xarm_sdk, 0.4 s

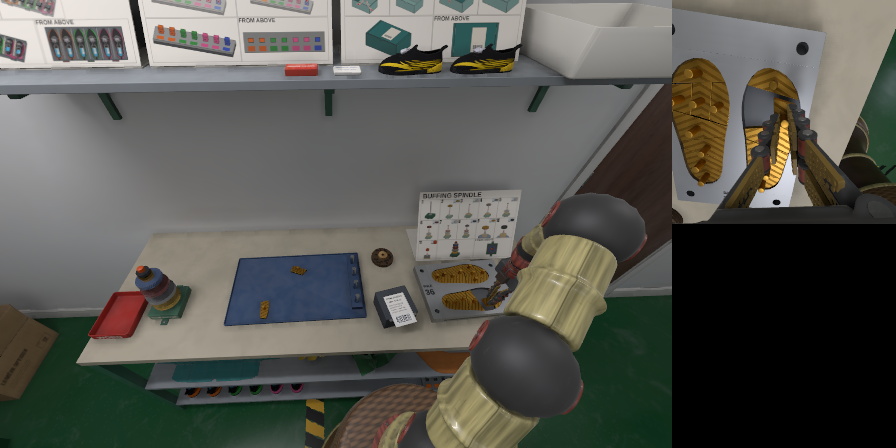R 348 -522 78, 0 0 -100, -100 2 0, 10. Base. Camera 53 160 951, 67 -21 -71, -30 -95 0
arm.set_servo_cartesian([348.3, -522.1, 78.1, -179.8, 0.1, -91.4])
arm.set_gripper_position(62)
base.move(0.0, 0.0, 0.0)

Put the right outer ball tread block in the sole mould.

arm.set_servo_cartesian([347.3, -522.7, 58.7, -179.7, 0.0, -91.4])
arm.set_gripper_position(44)
base.move(0.2, 0.1, 0.0)
